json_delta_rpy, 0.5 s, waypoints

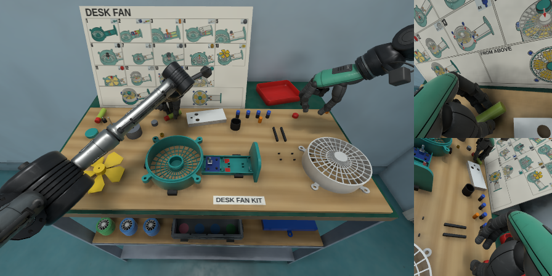R 570 -309 120, 0 0 -100, 45 89 0, 24, tips 15 27 125, 24 66 126, 6 66 125, -10 40 66, -22 39 60. L 652 124 30, 1 0 -100, -78 -62 -1, 15, tips 15 -31 125, 24 -61 126, 6 -61 126, -10 -40 66, -22 -40 60. Base. Head 0 40. Camera 150 0 468, 66 0 -75, 0 -100 0

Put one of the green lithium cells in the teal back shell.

{"right": {"position": {"x": -0.4, "y": 0.3, "z": -0.4}, "rotation": {"roll": -0.2, "pitch": -0.1, "yaw": -0.1}, "thumb": {"thumb_x": 0.2, "thumb_y": -0.3, "thumb_z": 0.0}, "index": {"index_x": 0.2, "index_y": -0.2, "index_z": -0.2}, "middle": {"middle_x": 0.0, "middle_y": -0.3, "middle_z": -0.7}, "ring": {"ring_x": -0.1, "ring_y": 0.4, "ring_z": -0.9}, "little": {"little_x": 0.5, "little_y": -0.1, "little_z": -0.8}}, "left": {"position": {"x": -10.4, "y": -10.4, "z": 26.4}, "grip": 0.00, "thumb": {"thumb_x": 1.9, "thumb_y": -22.5, "thumb_z": -8.2}, "index": {"index_x": -2.2, "index_y": 11.5, "index_z": -4.8}, "middle": {"middle_x": -1.1, "middle_y": 10.8, "middle_z": -5.0}, "ring": {"ring_x": 0.0, "ring_y": 0.0, "ring_z": -5.1}, "little": {"little_x": 1.5, "little_y": 0.0, "little_z": -4.2}}, "base": {"forward": 0.1, "left": 0.0, "turn_left": 0.0}, "head": {"pan": 0.1, "tilt": -0.3}}
